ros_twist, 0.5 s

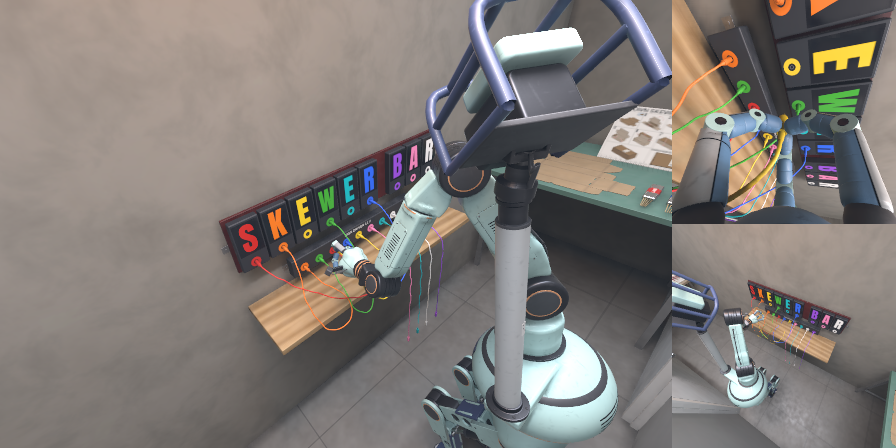R 465 228 1007, 97 -14 -20, 5 -67 74, 6, tips 0 -12 133, 8 5 131, -11 7 132. Base. Camera -203 681 1661, 68 -47 -56, -62 -78 -10

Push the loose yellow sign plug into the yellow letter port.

twist: {linear: {x: 0.161, y: 0.012, z: -0.011}, angular: {x: 0.53, y: -0.32, z: 0.10}}
gripper: {position: 0.013}
thumb: {thumb_x: 0.000, thumb_y: 0.000, thumb_z: 0.000}
index: {index_x: 0.000, index_y: 0.000, index_z: 0.000}
middle: {middle_x: 0.000, middle_y: 0.000, middle_z: 0.000}
cmd_vel: {linear: {x: 0.000, y: 0.000}, angular: {z: 0.000}}
